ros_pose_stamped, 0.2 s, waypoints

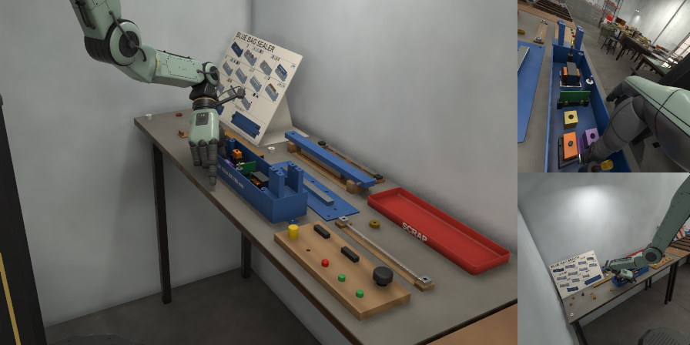R 457 18 24, 11 -18 -98, -68 -73 6, 82, tips 19 -13 147, 19 123 149, 8 52 89, -14 48 80. Base. Camera -225 -1154 671, 51 74 -43, 83 -56 2
pose: {position: {x: 0.4567, y: 0.0184, z: 0.0238}, orientation: {x: 0.926, y: -0.362, z: 0.085, w: 0.064}}
gripper: {position: 0.0820}
thumb: {thumb_x: 0.0195, thumb_y: -0.0134, thumb_z: 0.1470}
index: {index_x: 0.0193, index_y: 0.1231, index_z: 0.1490}
middle: {middle_x: 0.0078, middle_y: 0.0523, middle_z: 0.0893}
ring: {ring_x: -0.0136, ring_y: 0.0485, ring_z: 0.0797}
base: {forward: 0.0000, left: 0.0000, turn_left: 0.000}

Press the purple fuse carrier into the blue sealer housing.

pose: {position: {x: 0.4572, y: 0.0156, z: 0.0238}, orientation: {x: 0.927, y: -0.364, z: 0.066, w: 0.059}}
gripper: {position: 0.0810}
thumb: {thumb_x: 0.0194, thumb_y: -0.0128, thumb_z: 0.1471}
index: {index_x: 0.0193, index_y: 0.1252, index_z: 0.1481}
middle: {middle_x: 0.0078, middle_y: 0.0522, middle_z: 0.0885}
ring: {ring_x: -0.0136, ring_y: 0.0488, ring_z: 0.0792}
base: {forward: -0.0001, left: 0.0000, turn_left: 0.000}
